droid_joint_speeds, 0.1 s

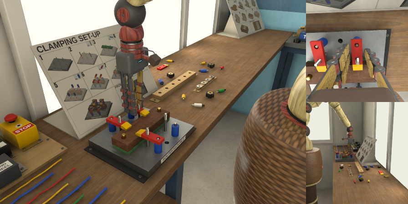R joints -20 10 39 99 0 33 14, 497 171 78, 0 -1 -100, 11 -99 1, 34. Torso joints 263. Base. Camera 7 630 460, 59 -65 -49, -75 -67 -1

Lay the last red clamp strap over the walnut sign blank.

[0.00, -0.17, -0.09, 0.07, 0.00, 0.18, 0.00, 0.74, 0.000, 0.000, 0.000, 0.00]
